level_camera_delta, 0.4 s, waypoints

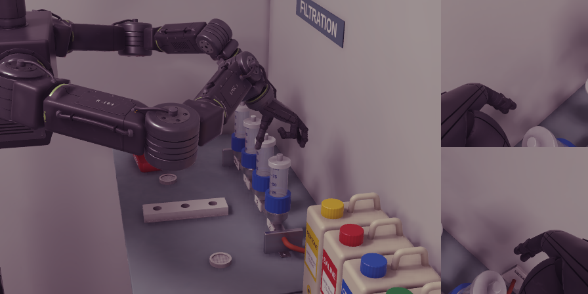R 130 598 1366, 0 100 0, 97 0 23, 81, tips 13 -10 103, 20 89 104, 5 89 106, -8 33 60, -18 32 54. L 82 595 1603, 0 100 0, -98 0 -18, 81, tips 12 11 103, 20 -86 105, 5 -90 105, -8 -34 56, -18 -33 50. Base. Camera 846, 0 41 91, 100 0 0

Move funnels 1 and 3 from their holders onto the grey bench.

R500516500500500500486t500510501i500491501m501489499r500500496l500501496 L500517499500500500486t500490501i500508500m500512500r500500500l500500500 B500500500
